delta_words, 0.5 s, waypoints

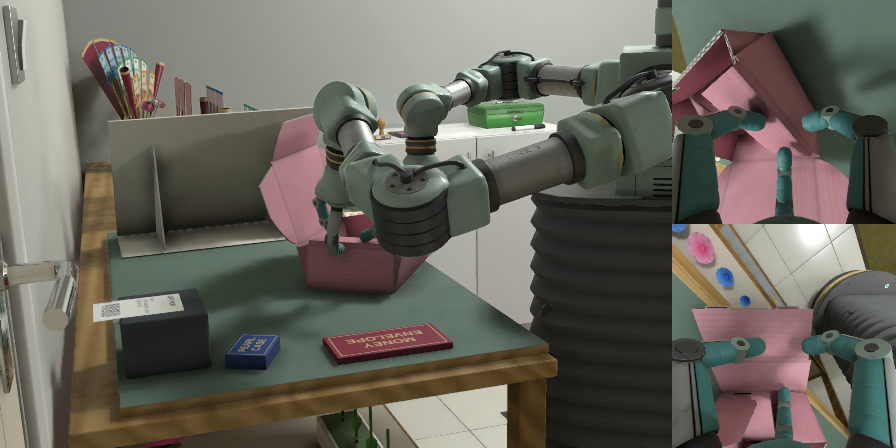R 154 398 1638, -1 100 -4, 65 -2 -76, 75, tips 0 -30 132, 26 15 133, -66 38 147. L 2 345 1348, -3 94 35, -36 31 -88, 45, tips 0 30 133, 27 -15 133, -26 -15 133. Base. Camera 439, -1 23 97, 100 4 0

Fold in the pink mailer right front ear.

R left 43 down 8 near 61 ccw 13 tipleft 1 open 1t500500500i500500500m498501498 L right 1 down 11 tipleft 1 open 11t500500501i517497508m500500500 B500500500
